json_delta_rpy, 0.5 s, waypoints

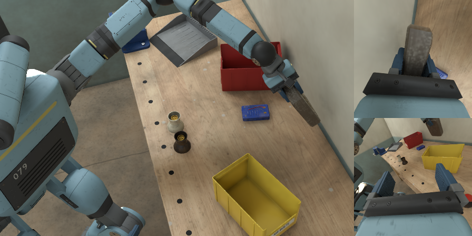R 602 -64 1145, -12 99 -7, 99 11 -10, 94. L 707 592 1113, 58 10 -81, -61 -61 -51, 38. Camera 1020 -435 2202, -41 53 -75, 85 51 -10

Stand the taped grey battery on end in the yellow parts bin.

{"right": {"position": {"x": -0.3, "y": 0.1, "z": 0.0}}, "left": {"position": {"x": 0.2, "y": -55.5, "z": 103.6}, "rotation": {"roll": -6.0, "pitch": 2.9, "yaw": 4.1}, "grip": 0.30}}
